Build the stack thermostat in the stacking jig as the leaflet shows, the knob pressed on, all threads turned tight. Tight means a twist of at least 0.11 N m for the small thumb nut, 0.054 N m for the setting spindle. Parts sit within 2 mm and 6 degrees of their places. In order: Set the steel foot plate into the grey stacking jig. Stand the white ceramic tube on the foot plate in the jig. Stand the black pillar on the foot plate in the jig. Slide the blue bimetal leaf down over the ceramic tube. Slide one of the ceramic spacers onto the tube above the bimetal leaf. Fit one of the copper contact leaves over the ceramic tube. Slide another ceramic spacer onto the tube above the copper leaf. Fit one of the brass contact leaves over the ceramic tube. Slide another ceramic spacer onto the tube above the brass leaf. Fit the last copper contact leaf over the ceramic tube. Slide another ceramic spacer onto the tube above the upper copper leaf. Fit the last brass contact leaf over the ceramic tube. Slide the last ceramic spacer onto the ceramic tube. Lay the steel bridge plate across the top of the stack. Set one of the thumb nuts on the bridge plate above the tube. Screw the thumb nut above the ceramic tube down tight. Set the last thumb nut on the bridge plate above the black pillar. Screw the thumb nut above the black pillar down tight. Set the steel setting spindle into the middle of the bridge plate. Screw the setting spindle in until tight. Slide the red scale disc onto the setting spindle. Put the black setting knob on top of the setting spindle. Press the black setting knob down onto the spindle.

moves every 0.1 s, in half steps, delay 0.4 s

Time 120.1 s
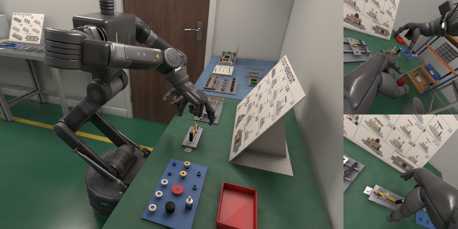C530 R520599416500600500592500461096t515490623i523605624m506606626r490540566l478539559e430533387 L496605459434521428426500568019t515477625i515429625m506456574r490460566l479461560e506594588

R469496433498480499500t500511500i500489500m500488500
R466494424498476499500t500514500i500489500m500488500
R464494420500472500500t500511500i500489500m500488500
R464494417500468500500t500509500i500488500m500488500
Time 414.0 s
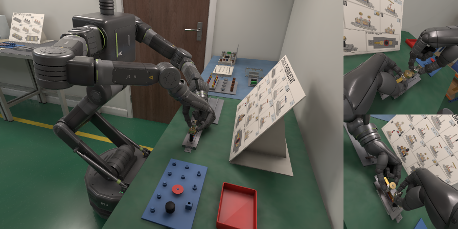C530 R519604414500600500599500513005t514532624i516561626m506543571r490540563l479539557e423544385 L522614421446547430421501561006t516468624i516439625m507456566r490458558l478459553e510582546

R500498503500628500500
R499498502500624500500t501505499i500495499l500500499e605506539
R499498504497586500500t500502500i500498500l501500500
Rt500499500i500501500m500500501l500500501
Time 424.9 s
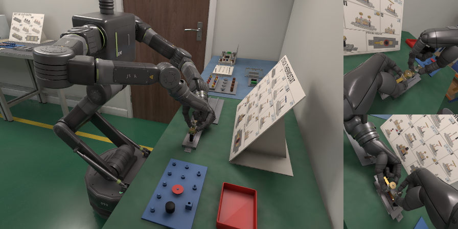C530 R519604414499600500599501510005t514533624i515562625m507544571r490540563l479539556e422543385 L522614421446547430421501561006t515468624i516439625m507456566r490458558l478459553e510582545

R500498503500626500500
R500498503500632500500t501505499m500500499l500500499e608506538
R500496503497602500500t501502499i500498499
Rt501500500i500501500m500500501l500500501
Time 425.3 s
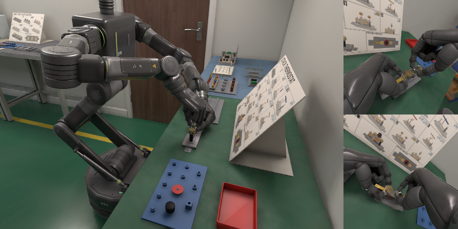C530 R519604414500600500590500457005t515533625i516562625m507544568r490541560l479540555e427544386 L522614421446547430421500561006t515468624i516439625m507456566r490458558l478459553e510582545

R497496500499480502500t501499500i500501500m500500501l500500501
R497496500500420503500t500498500i500502500
R497496500499382502500t500498500i500502500e399494462
R498496503500370500500t500498500i500502500
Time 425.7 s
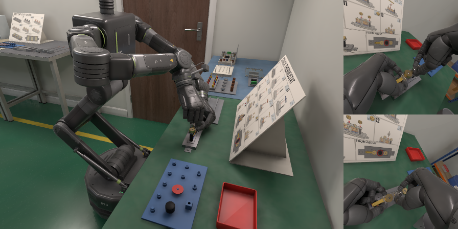C530 R520604414501600500537500407006t514532625i516562625m507544567r490541559l478540554e446545392 L523614421446547430421500561006t515468624i516439625m507456566r490458558l478459553e510582545

R498496503500378500500i500501500e413486477
R500496503501396498500t500498500m500500502r500500502l500500502
R502496501501408498500i499500500r500498503
R502498501501414498500m500500502r500498503
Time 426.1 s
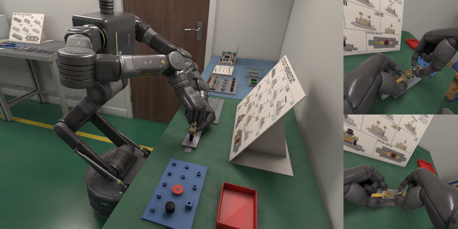C530 R519604414499600500585501447009t515530625i516565625m507544568r490541559l478540555e431545387 L522614421446547430421500561006t515468624i516439625m507456566r490458558l478459553e510582545

R500496500501416498500m499500502r500499503l500500502
R499496502501418498500m499500502
R500496503501424498500t500505500i500497500m500500504r500501503l501499503
R499498504501450498500t500506500i500495500m500500503l501499502
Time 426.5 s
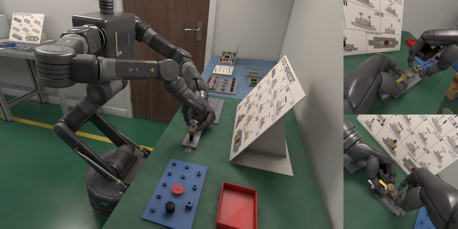C530 R519604414499600500600501509011t515528625i515565625m507544570r490540562l478540556e423543385 L522614421446547430421500561006t515468624i516439625m507456566r490458558l478459553e510582545

R499500504t500506500
R498500503t500501499i501495500
R499498502497506500500t500504499i500498500
R499498502497532500500t501508498i501495498m500500499r500500499l500500499
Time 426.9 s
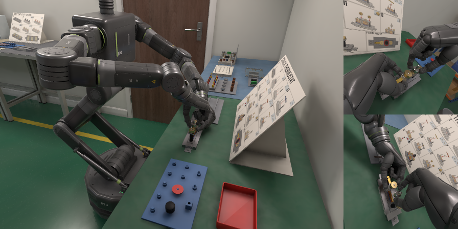C530 R520604414500600501585500553007t515531625i515563625m506544574r490540566l479539560e425545385 L522614421446547430421500561006t515468624i516439625m507456566r490458558l478459553e510582545

R499498502500560500500t501509498i501494498m500500497r500500497l500500497
R498500503500578500500
R498498503500584500500m500500497r500500497l501500497
R500498503500588500500m500500497r500500497
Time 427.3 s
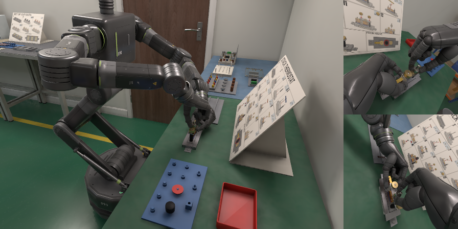C530 R519604414500600500588501548005t515532625i516561626m506544574r490540566l479539560e424545385 L523614421446547430421500561006t515468624i516439625m507456566r490458558l478459553e510582545

R500498503500592500500m500500497l500501498
R500498503500602500500
R500498503500612500500m500500497r499501498l500501498
R500498503498624499500e590506526
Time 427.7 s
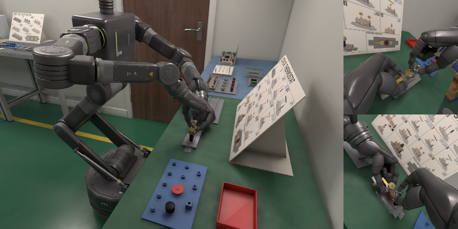C530 R519604414499600500600501505005t514533624i516561626m506544570r490540562l479539556e422544385 L522614421446547430421501561006t515468624i516439625m507456566r490458558l478459553e510582545

R500498503498630499500
R499498502497604500500t501503499i500497499m500500501e589502534
R499498502499558502500t501500500i500501500r500500501l500500501
Rt500499500
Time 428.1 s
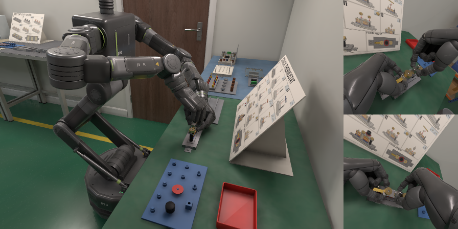C530 R519604414500600501574501433005t514533624i516561626m506544566r490541559l479541554e434545388 L522614421446547430421500561006t515468624i516439625m507456566r490458558l478459553e510582545

Rt500499500i500502500
R498498503t501498500i500502500
Rt501497500i500504500
Rt500497500
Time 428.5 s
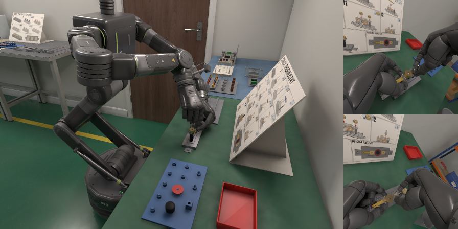C530 R519604414501600500536500407007t514532625i516562626m506544567r490541560l478541554e446546392 L522614421446547430421500561006t515468624i516439625m507456566r490458558l478459553e510582545

Rt500498500i499501500m500499503r500500502l501499502
Rm500499505r500499504l501498503
Rt501500500m500500505r500500504
Rm500500502r500500502l500499502
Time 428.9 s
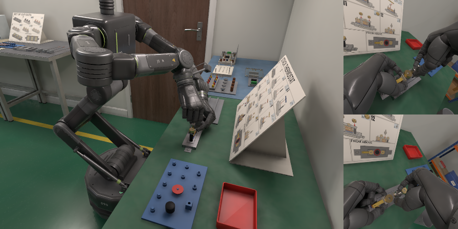C530 R519604414500600500536500407011t514529625i516566626m506544567r490541560l478541554e446545392 L522614421446547430421501561006t515468624i516439625m507456566r490458558l478459553e510582545

Rm500500502r500500502l500500502
hold
hold
R500498500500452500500
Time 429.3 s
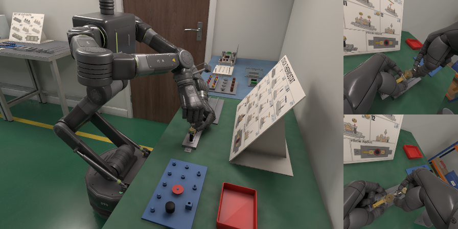C530 R519604414500600500536500407012t515528625i515566626m507543573r490540565l478539559e446545392 L522614421446547430421500561006t515468624i516439625m507456566r490458558l478459553e510582545

R500496500500402500500
R498496499500372500500e390492460
R496496502498370499500
R500496503500384497500e422488481
R500496503500400497500 Lt501493498
R502496501501412498500
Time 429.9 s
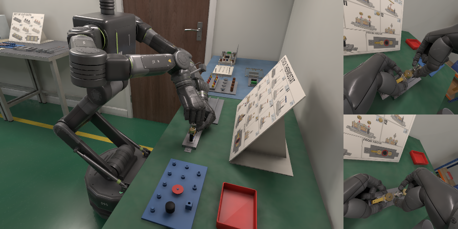C530 R520604414499600500569501427012t515528625i515566626m507543574r490540566l478539559e434545388 L522614421446547430421500561006t515468624i516439625m507456566r490458558l478459553e510582545

R499496502501416498500
R500496500501418498500
R499496502501418498500
R500496503501430498500t500506500i501494500
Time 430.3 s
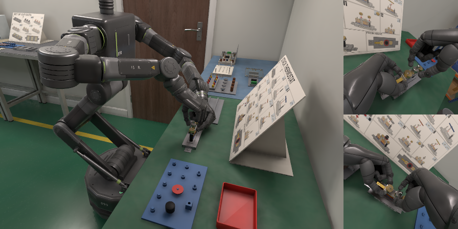C530 R519604414499600500600501492012t515528625i515566626m507543574r490540566l478539559e423544385 L522614421446547430421500561006t516468624i516439625m507456566r490458558l478459553e510582545

R499498504501458498500
Rt500506500i501494500
R498500503t500502499 L498496503
R499500502497512500500t500507498i500494498m500500499r500500499
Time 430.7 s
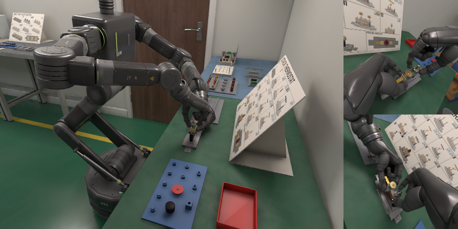C530 R519604414500600500593500538012t515528625i515566626m507543574r490540566l478539559e423544385 L522614421446547430421500561006t516468624i516439625m507456566r490458558l478459553e510582545

R499500502499542502500t501508498i501493498m500500497r500500497l501501498
R499498502500566500500i501494498
R498498503500580500500t501507498m500500497r500500497l501500497
R498498503500584500500m500500497r500500497l500500498
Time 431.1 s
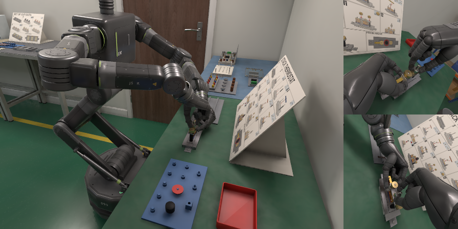C530 R519604414500600501584499554006t515531625i516561626m507543574r490540566l478539559e425545385 L522614421446547430421500561005t516468624i516439625m507456566r490458558l478459553e510582546

R500498503500588500500m500500497l500500498
R500498503498594499500
R500498503498606499500m500501498r500501499l500501498
R500498503500616500500
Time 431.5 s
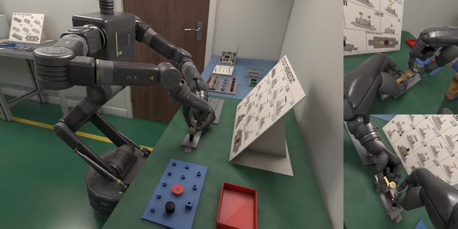C530 R519604414500600500599500514005t514532625i516561626m507543570r490540562l479539556e423544385 L522614421446547430421501561005t516468624i516439625m507456566r490458558l478459553e510582546

R500498503500626500500e599504530
R500498503500628500500t502505499i500495499r500501499
R500496503497590500500t501502500i500498500
R498496503499538502500t500499500i500501500r500499500
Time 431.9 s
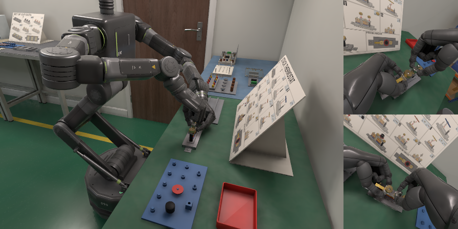C530 R519604414500600500588500453005t514532624i516560626m507544567r490540560l478540554e431545387 L522614421446547430421500561005t516468624i516439625m507456566r490458558l478459553e510582546

R498496503499468502500t500499500r500499501
R497496500502410501500t500498500i500502500e423490469
R497496500500378500500t500498500i500502500
R497496500500370500500t501497500i500503500e401488470
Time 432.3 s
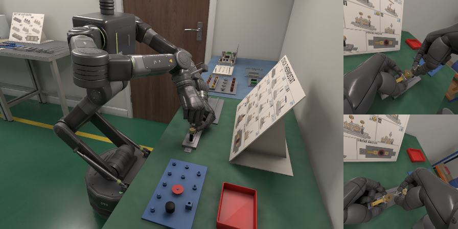C530 R520604414501600500538500407006t514532625i516561626m507544567r490541559l478541553e445546392 L522614421446547430421500561005t516468624i516439625m507456566r490458558l478459553e510582546

R499496504498382499500i500503500m500500501r500500501l500500501
R500494503501396498500t501499500m500500502r500500502l500498502
R500496503501408498500m500501503r500499503l501498503e469494495
R502496501501412498500m500500502r500499503l501499503
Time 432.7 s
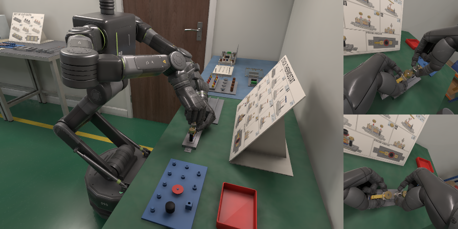C530 R519604413500600500581501441010t514529625i516563626m507544567r490540560l478541553e430545386 L522614421446547430421501561005t515468624i516439625m507456566r490458558l478459553e510582546

R502496501501416498500m499500502r500500502
R499496502501418498500i499499499m499500502r500500502l500500502
R500496503501430498500t500506500i500493500m500499504r500501502l500500502
R500498503501458498500i500494500l500500502
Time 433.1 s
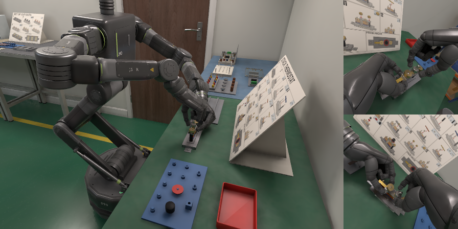C530 R519604414499600500600501505013t515528625i516566626m507545569r490540563l479539556e423543385 L522614421446547430421500561005t515468624i516439625m507456566r490458558l478459553e510582546

Rt500506500i500494500
R498500503t500502499i500496499
R498500503498514499500t501506498i501493498m500500499r500500499l500500499
R499500502498542499500t501508498i501492498m500500497r500500497l501500498
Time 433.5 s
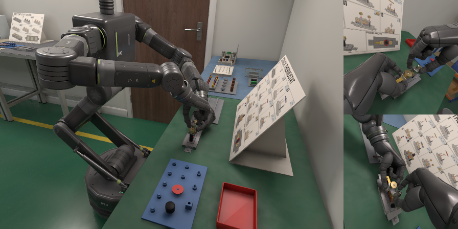C530 R520604414500600500586500552008t515530625i515562626m506544573r490540565l479539559e425545385 L522614421446547430421500561005t516468624i516439625m507456566r490458558l478459553e510582546

R498498503500568500500t501508498i501493498l501500497
R498498503500580500500m500500497r500500497
R498500503500586500500m500500497r500500497l500500498
R499498502500588500500
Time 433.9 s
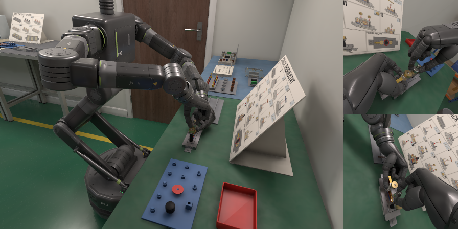C530 R520604414500600500585500552006t515531625i516560626m507544574r490541566l479539559e425545385 L522614421446547430421500561005t516468624i516439625m507456566r490458558l478459553e510582546

R500498503500594500500m500500497r499501498l500501498
R500498503500604500500
R500498503500616500500
R500498503500628500500
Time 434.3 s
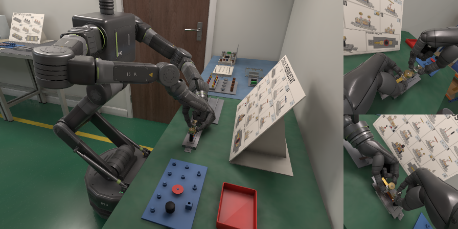C530 R519604414500600500600500500005t514532624i516560626m507544569r491540561l479539556e423544385 L522614421446547430421500561005t516468624i516439625m507456566r490458558l478459553e510582546

R499498504500628500500t502505499i501495499r500501499l500501499e608506538
R499498504499592502500t501502500i500498500r500500499l500500499
R499498504499544502500t500499500i500501500r500500501l500499500
R498498503t500499500r500500501l500499501
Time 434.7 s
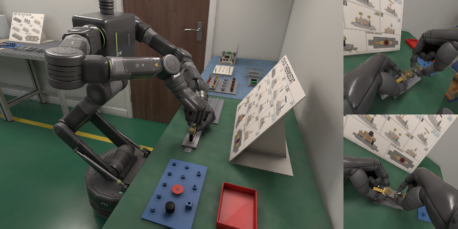C530 R519604413500600501583500444005t514532624i516560626m507544567r490541560l479540554e431545387 L522614421446547430421500561005t516468624i516439625m507456566r490458558l478459553e510582546

Rt501498500i500502500
R498498503499500502500t501498500i500502500
Rt500496500i499504500
Rt500498500
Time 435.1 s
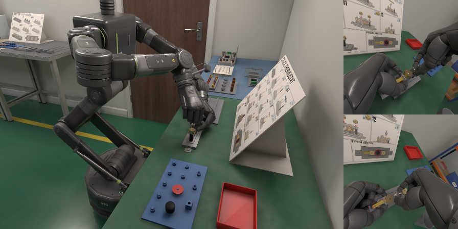C530 R520604414501600500536500407007t513531625i515561626m507544567r490541559l478540554e446546392 L522614421446547430421500561005t516468624i516439625m507456566r490458558l478459553e511582546

Ri499503500m500500502r500500502l501500502
Rt501501499i500501499
Rt501501500m500500502r500500502
Rt501501500m500500502r500500502l500500502
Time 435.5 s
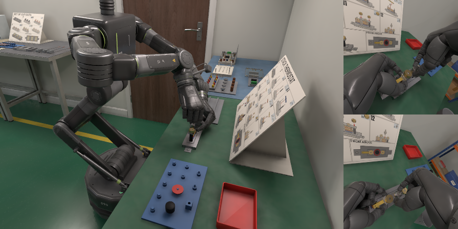C530 R520604414500600500535500406012t514527625i515564626m507544567r490541560l478539555e446546392 L522614421446547430421500561005t516468624i516439625m507456566r490458558l478459553e511582546

Rm500500502r500500502
Rm499500502r500500502l500500502
Rm499500502
Rm500500502r500499501l501500501
Rm500500502r500499501
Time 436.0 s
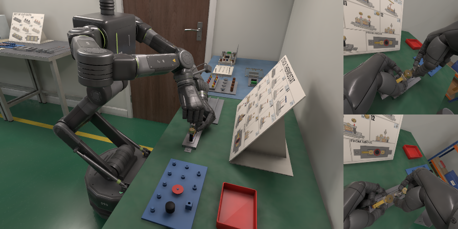C530 R519604414500600500535500406012t515528624i515566625m506544571r490541564l478539558e446546392 L522614421446547430421500561005t516468624i516439625m507456566r490458558l478459553e511582546

Rm500500502
R499498502500478500500m500500502
R499496502500430500500
R497496500500390500500
R494496501500370500500e394490466
R496496502500374500500
R500494503501390498500e430486484
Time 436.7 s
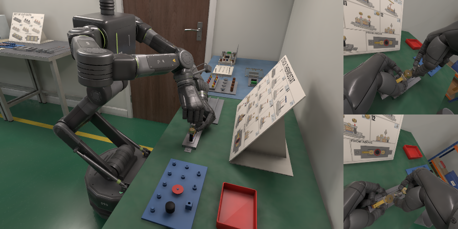C530 R520605414500600500543500410011t515528624i515566625m506543574r490540566l479539559e442546390 L522614421446547430421500561005t516468624i516439625m507456566r490458558l478459553e511582546

R500496503501402498500
R500496503501412498500
R499498502501414498500
R500496500500416497500
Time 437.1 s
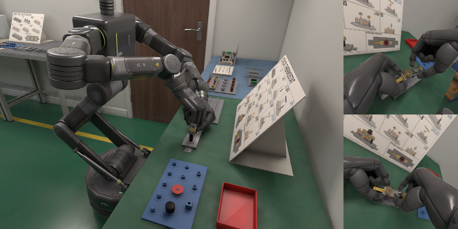C530 R519605414499600500591501460011t515528624i515566625m506543574r490540566l479539559e428545386 L522614421446547430421501561005t515467624i516439625m507456566r490458558l478459553e511582546

R500496500500420497500t500502500i500498500
R500496503501444498500t500505500i500495500
R499500504t500505500
Rt500505500i500495500
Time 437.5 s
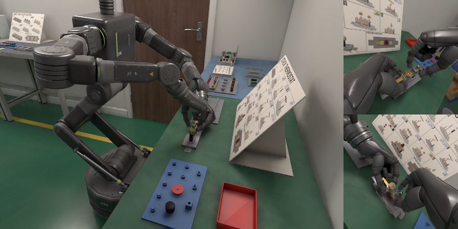C530 R519604414499600500597501526011t515528624i515566625m506543574r490540566l479539559e423544385 L522614421446547430421500561005t516468624i516439625m507456566r490458558l478459553e510582546

R498498503498502499500t500499500i501495500
R498498503498526499500t500503499i500498499
R499498502500556500500t501508498i501495498m500500498r500500498l500500499
R498498503500576500500m500500497r500500497l500500497
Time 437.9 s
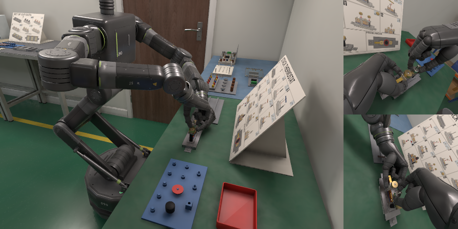C530 R519604414500600500584500554006t515531625i515562625m506543574r490540566l479539559e425546385 L522614421446547430421500561005t516468624i516439625m507456566r490458558l478459553e510582546

R498498503500584500500m500500497r500500497
R499498504500588500500i501494498m500500497r500500497l500500498
R500498503500592500500m500500497r500500497l500501498
R500498503500598500500m500500497r500501498
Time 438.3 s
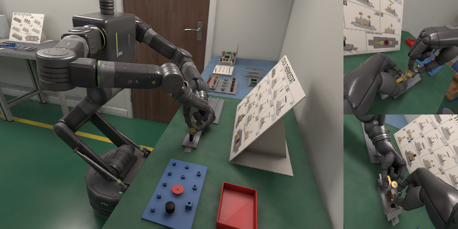C530 R519605413500600500594500534005t514532625i516561625m506544573r490541564l479539558e422545385 L522614421446547430421500561005t516468624i516439625m507456566r490458558l478459553e510582546

R500498503500610500500
R500498503500622500500m500500497r500501499l500501499
R500498503500630500500e609506537
R499496504497612500500t501504499i500497499m500500499
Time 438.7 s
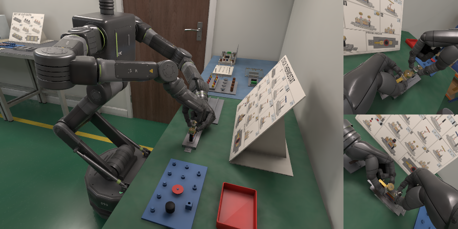C530 R519605414500600500598500478005t514533625i516561625m507544569r490540561l478540555e426545385 L522614421446547430421500561005t516468624i516439625m507456566r490458558l478459553e510582546

R499494504497566500500t500501500i500499500m500500502l500499501
R498496503499504502500t500499500i500501500r500500501
R497496500500436503500t501498500i500501500
R497496500499390502500t501497500i500502500e407492465
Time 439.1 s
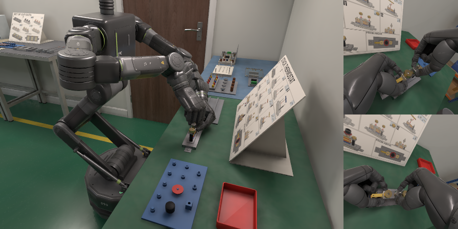C530 R519605413501600501553500415005t514533625i516561625m507544566r490542560l478541554e443546391 L522614421446547430421500561005t516467624i516438625m507456566r490458558l478459553e510582546

R497496500500372500500t500497500i500502500 Lt499494498
R498496503500376500500t500498500i500501500e413486477
R498498503500392500500m500500502r500500502l501500502
R500496503501404498500t501499500m500499503r500498503l501499502
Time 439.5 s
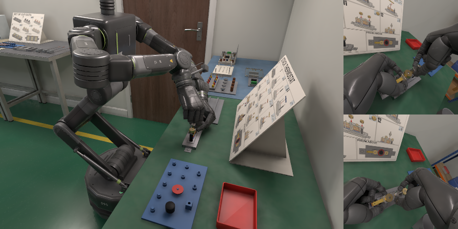C530 R519604414500600500559500419008t514531625i516563625m507544568r490542560l478540555e437546388 L522614421446547430421500561005t516468624i516439625m507456566r490458558l478459553e510582546

R500496503501412498500t501500500i499501500m500499504r500498503l501499503
R500496500501416498500m500500502r500499503l500500502
R499496502501418498500m500500502l500500502
R499496502501420498500t500503500i500498500m499501502r500501502
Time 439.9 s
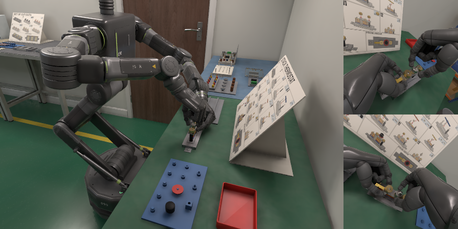C530 R519604414499600500599501483011t514528625i516564625m507544570r490541562l478540556e424544385 L522614421446547430421500561005t515467624i516439625m507456566r490458558l478459553e510582546

R499498504500442497500t500506500i500495500e518502503
R500500503498470499500t500506500r500500501
Rt500501500i500494500
R498498503500500500500t500503499i500498499
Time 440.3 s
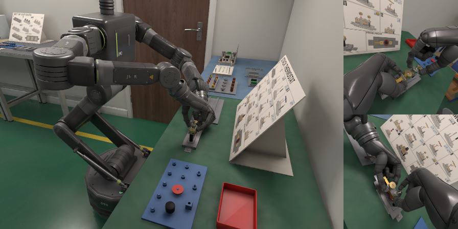C530 R519604414500600500593500537011t515528625i515565625m507543573r490540565l479539559e424545385 L522614421446547430421500561005t515467624i516439625m507456566r490458558l478459553e510582546

R498498503500524500500t501508498i501494498m500500498r500500498l500500499
R499500502500554500500m500500497r500500497l501500497
R499498502500574500500r500500497
R498498503500582500500m500500497r500500497l501500497
